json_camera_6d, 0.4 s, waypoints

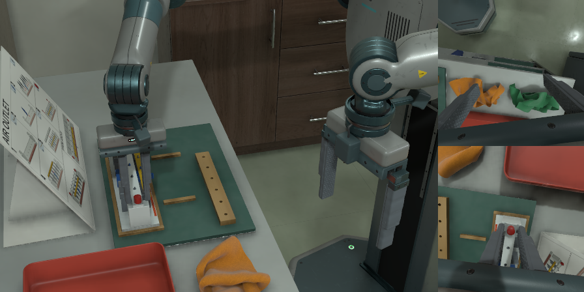R -169 100 1352, 0 82 57, -97 14 -20, 28. L 214 107 1038, 0 82 57, 52 49 -70, 128. Base. Camera 958, 0 -82 -57
{"right": {"position": [-0.169, 0.100, 1.352], "rotation": [0.241, 0.549, -0.800, -0.970, 0.141, -0.196], "gripper": 0.028}, "left": {"position": [0.214, 0.107, 1.038], "rotation": [0.856, -0.298, 0.423, 0.517, 0.486, -0.704], "gripper": 0.128}, "base": [0.000, 0.000, 0.000]}

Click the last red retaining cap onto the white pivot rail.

{"right": {"position": [-0.168, 0.078, 1.338], "rotation": [0.241, 0.550, -0.800, -0.971, 0.140, -0.196], "gripper": 0.028}, "left": {"position": [0.214, 0.107, 1.038], "rotation": [0.856, -0.298, 0.423, 0.517, 0.485, -0.705], "gripper": 0.128}, "base": [0.000, 0.000, 0.000]}
